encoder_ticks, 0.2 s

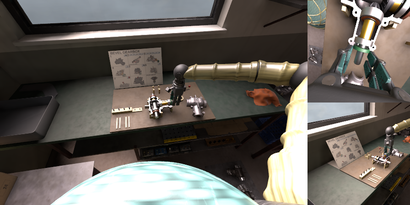R joints 97 45 69 108 91 71 -34, 702 -167 93, -1 4 -100, 99 10 -1, 43. Torso joints 708. Base. Head -2 49. Camera 128 -4 734, 66 -2 -75, -3 -100 0
3146,2559,2829,3279,3081,2857,1663,43,708,0,0,2048,2028,2603

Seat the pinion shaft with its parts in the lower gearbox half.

3143,2556,2827,3277,3078,2854,1663,34,708,0,0,2048,2028,2603
